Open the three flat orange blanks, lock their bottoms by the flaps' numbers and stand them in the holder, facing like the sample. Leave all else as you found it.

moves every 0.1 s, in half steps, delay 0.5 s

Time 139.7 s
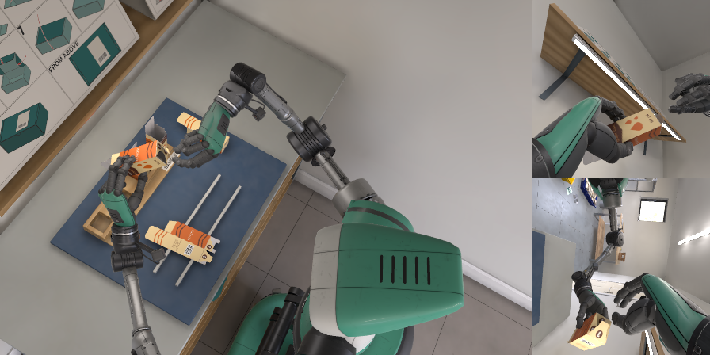C561 R495763397420556478517485403014t515532624i524561625m506562626r490540566l479539560e577802438 L470780396528481594556583500038t515480625i524427625m506428625r490457556l478458551e499789279

R437498542504504500500e476464479
R449510525
R463518510
R480516502
R494510499
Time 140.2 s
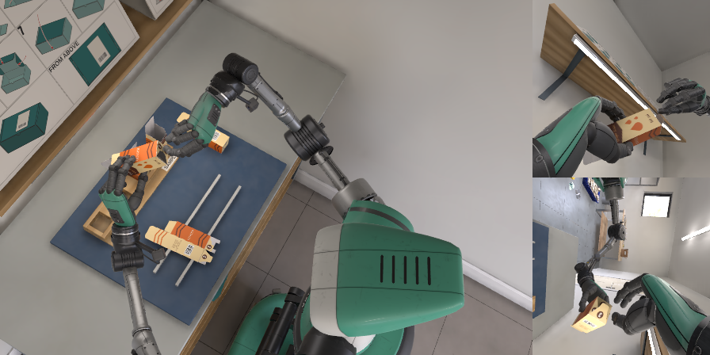C561 R488761404420557483513488402014t515532624i524561625m506562626r490540566l479539560e575798436 L470780396528481594556583500038t515480625i524427625m506428625r490457556l478458551e499789279

R502504498
R504502500
hold
R502502500
hold
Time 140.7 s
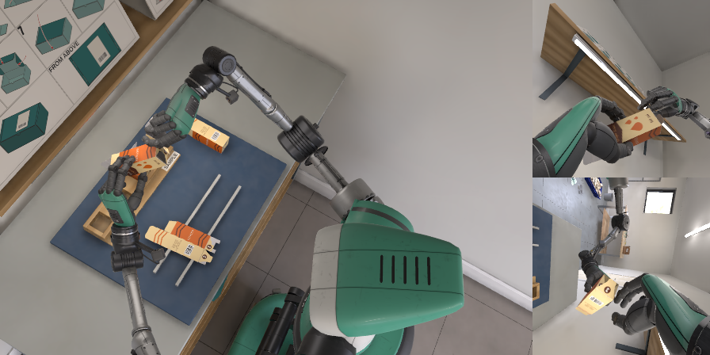C561 R478764409420557484512489401014t515532624i524561625m506562626r490540566l479539560e570794432 L470780396528481594556583500038t515480625i524427625m506428625r490457556l478458551e499789279

hold
hold
hold
hold
hold
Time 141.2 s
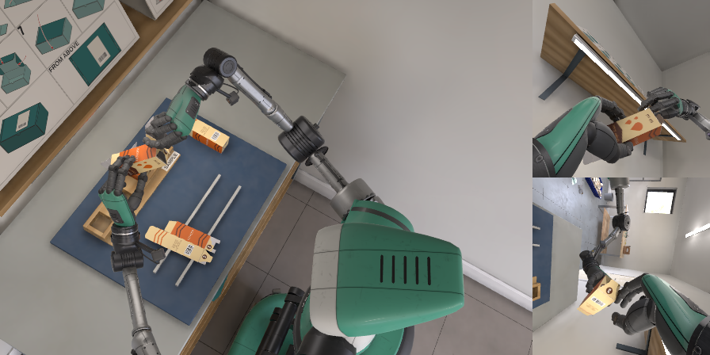C561 R478765409420557484512489401014t515532624i524561625m506562626r490540566l479539560e570795433 L470780396528481594556583500038t515480625i524428625m506428625r490457556l478458551e499789279

Ri499500500
hold
hold
R502494500
R504486498i501500500
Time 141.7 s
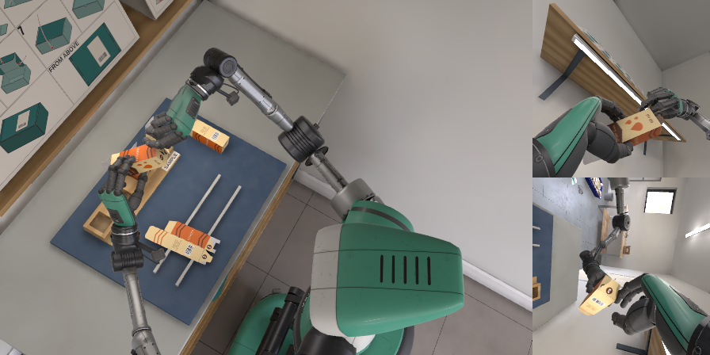C561 R478765409420557484512489401014t515532624i524561625m506562626r490540566l479539560e570795433 L470780396528481594556583500038t515480625i524428625m506428625r490457556l478458551e499789279

R522474496
R543470492
R561494478502504500500
R562524460506508501500
R537540457510512499500
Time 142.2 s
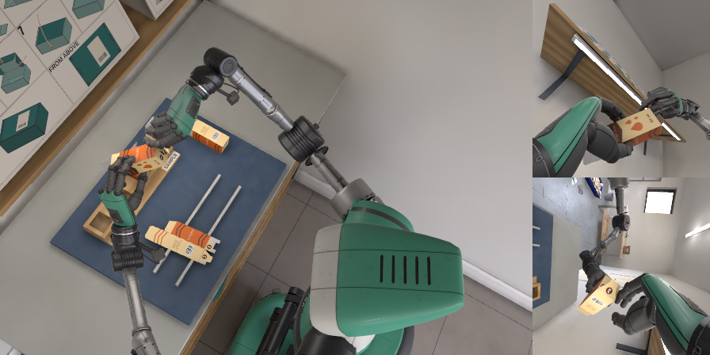C561 R478764409420557484512489401014t515532624i523561625m506562626r490540566l479539560e570795433 L470780396528481594556583500038t515480625i524427625m506428625r490457556l478458551e499789279

R508536463510512499500
R489526473506508499500e508506505
R484516480500502500500
R487508491492492501500
R492506495488482501500
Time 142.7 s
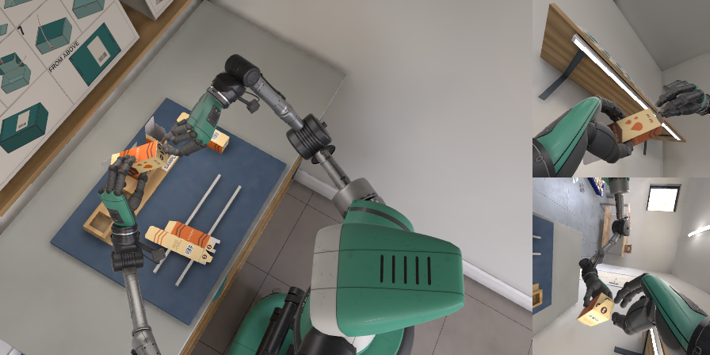C561 R490764403419557490507492401014t515532624i524561625m506562626r490540566l479539560e576798437 L470780397528481594556583500038t515480625i524427625m506428625r490457556l478458551e499789279

R492506499
R492506499496494500500
hold
R498500498t499500501
R512490501498498500500t499499501
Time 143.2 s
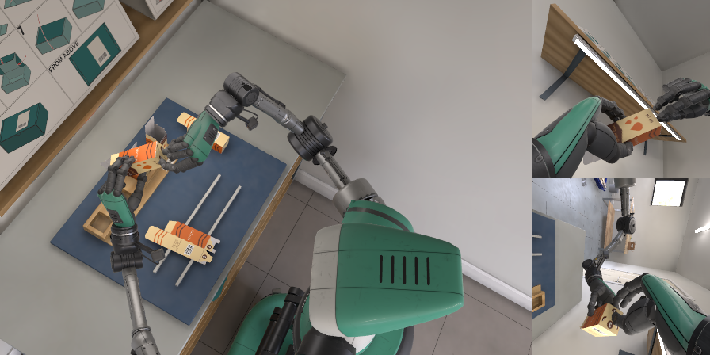C561 R488769398419557489508491401014t515532624i524561625m506562626r490540566l479539560e577802438 L470780396528481594556583500038t514480625i524427625m506427625r490457556l478458551e499789279

R528480503496494500500
R540466500492488501500
R543460496490486501500
R526472497
R510488497498496500500
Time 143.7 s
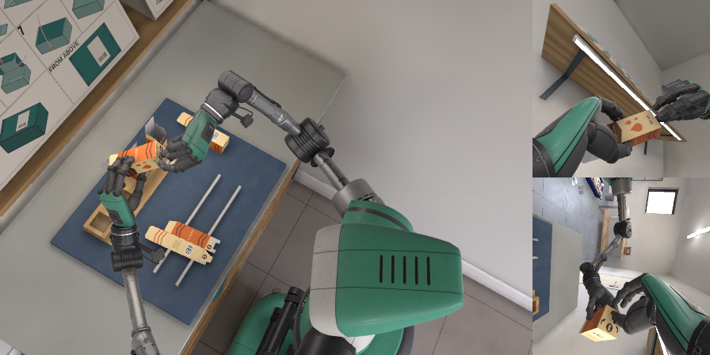C561 R488769398419557485511489401013t515533624i524561625m506562626r490540566l479539560e576803437 L470781396528481594556583500038t514480624i524428625m506427625r490457556l478458551e499789279

hold
hold
hold
R500500500
hold
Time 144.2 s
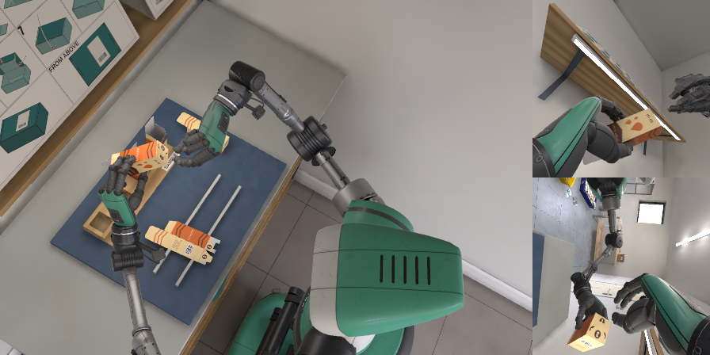C561 R495762397421556475519484403014t515532625i524561625m506562626r490540566l479539560e577802438 L470780396528481594556583500038t515480625i524428625m506427625r490457556l478458551e499789279

hold
Rt500499500i500502501m500499499
Rt500490502i499513503m500492492
Rt500474502i497528502m499482475
Rt500463499i494536498m500485462
Rt500467496i495530495m500493466
Ri494516496m501500477
Rm501500489
Rm501500494
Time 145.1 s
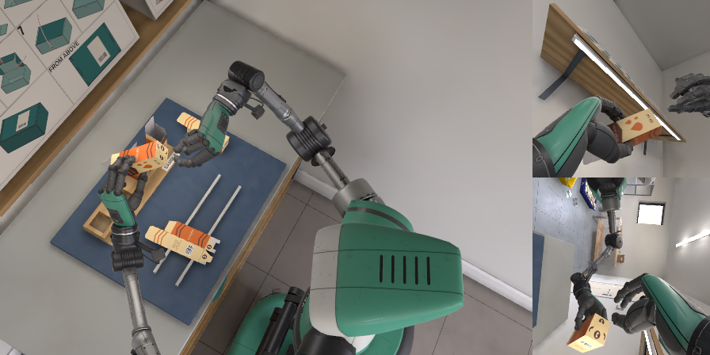C561 R495762397421556475519484403018t515530625i524566627m506559623r490540566l479539560e577802438 L470780396528481594556583500038t515480625i524428625m506427625r490457556l478458551e499789279

Rm500500498
R504498502500502498500t500510501i500495501 L497498494501502494500e500494500
R509498507498504496500t500515501i500489502 L486494484501502486500
R513502513499506492500t500515498i500488501 L472490477505504472500
R512508517497510486500t500512492i500487495 L458490476509506455500
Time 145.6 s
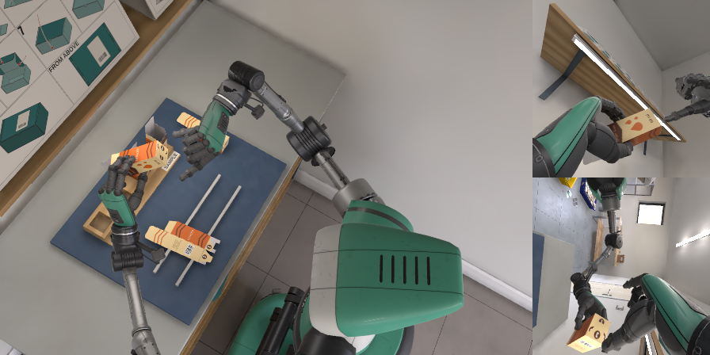C561 R495762397421556475519484403071t515488623i515606624m506544576r490540566l479539560e577802438 L470780396528481594556583500038t515480625i524428625m506427625r490457556l478458551e499789279

R512512519496512481500t501513484i500489490 L448492477512508441500
R512516521496512481500t501509486i501489483 L446494480512510437500
R510520523496512481500t500507499i500492497m500500499l500500499 L449496483514510439500
R509522525496514481500t499499500i499501499m500500499l501500500 L453500485514510439500e499506492
R511522527498514480500t500499499i500500498l501500500 L457506488516510439500e501502490
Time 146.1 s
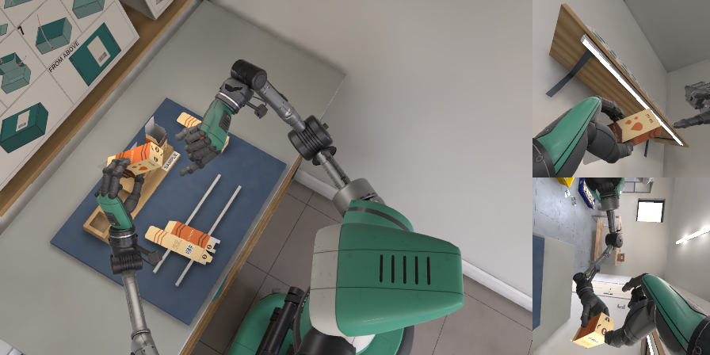C561 R497763399422559477515482403048t515505623i515593625m506544575r490540566l479539560e579801439 L466779393527475593568574500038t515480625i524428625m506427625r490457556l478458551e498789276

R511524527498512482500t500507496i501491495m500500498r500500498l500500499 L459508490518510440500
R511524527496512481500t501516496i503483494m500500497r500500497l500500497 L463514492518510442500
R509528527496512481500t500498500i500502500m500500501r500500501l500500501 L464516494520510442500
R511528527498514482500t500494498i499506498 L468520497520510442500
R511530527498514482500t500491499i499509499r500500502l500500502 L474524499522510440500
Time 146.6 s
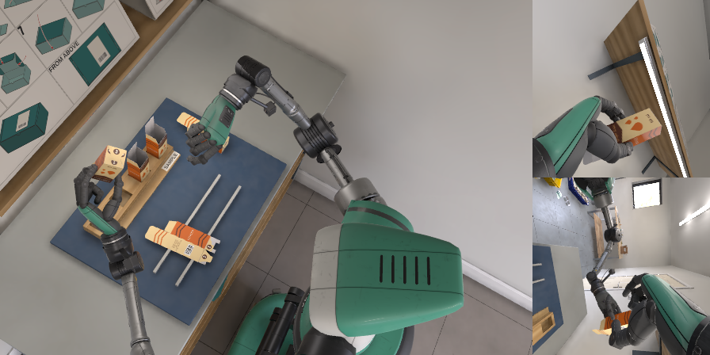C561 R499768405430569483502477403030t516516612i515579615m506544574r490540566l479539559e582801441 L453777389516454587595532499038t515480625i524428625m506427625r490457556l478458551e498792273

R511530527496512481500 L478526500522508442500
R511530527496512481500e521500508 L481530504524508442500
R511532529496512481500 L485532507524508442500
R511532527498512482500 L489534509524508442500
R509534527498512482500 L493536509526508442500
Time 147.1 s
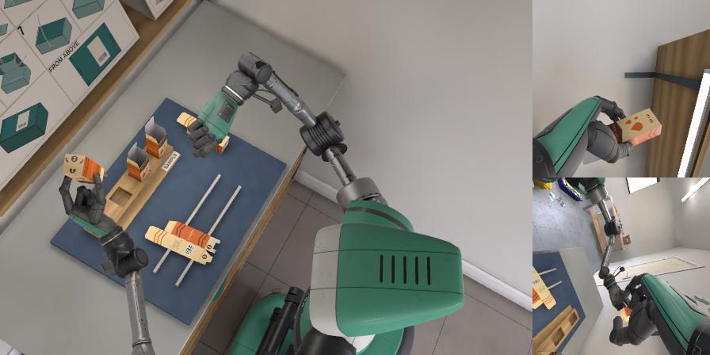C561 R503776413442581489485476404027t516518608i516576609m506544574r490540566l479539560e588802443 L441781386492435576596474489038t515480625i524428625m506427625r490457556l478458551e498796272

R509534525498512484500 L497536512526508442500
R509536525496512483500 L501540514526506444500
R510536523496512481500 L506540517526506444500e499504512
R510536523498512482500 L510540519528506443500e499504512
R510536523498512484500 L512542519528504443500
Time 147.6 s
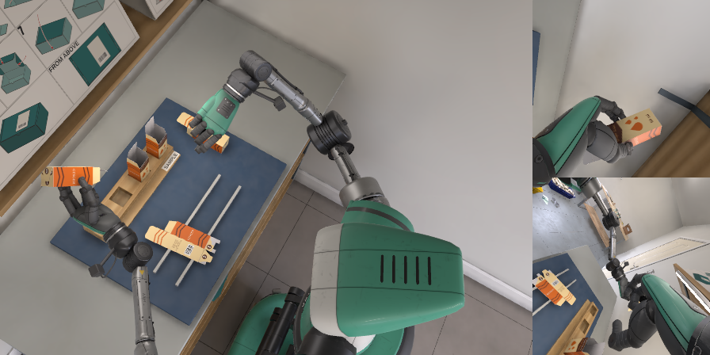C561 R506784420454588491472476407030t516516607i516578608m506544574r490540566l479539560e592803445 L436789387464432564573437474038t515480625i524428625m506427625r490457556l478458551e498798273

R510534521498512484500 L516542522528504443500
R510536521496512481500 L522540524528504445500
R508536519496512481500 L526538525528502445500
R508538517498512484500 L526540525528502443500
R509536515498512484500e514500503 L527540527528502443500
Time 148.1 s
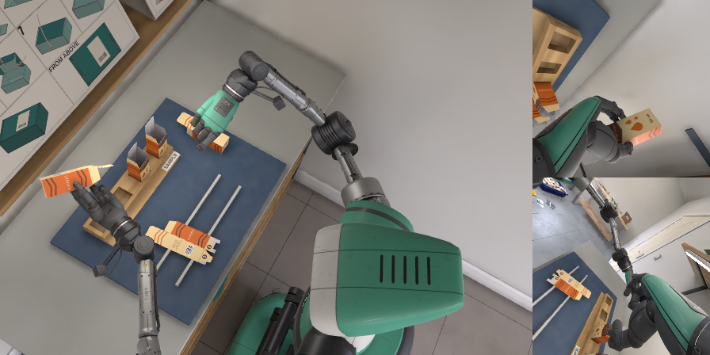C561 R509794426468594493458479412030t516516607i516578608m506544574r490540566l479539560e595805446 L436800390435444552532418452038t515480625i524428625m506427625r490457556l478458551e498800276

R507536513498512484500 L531538527528502443500
R507536513496512483500 L535534528526500444500
R507536509496512481500 L537534528526500444500
R507536509498512482500 L537532528526500442500
R505536507498512484500 L537530528528500443500
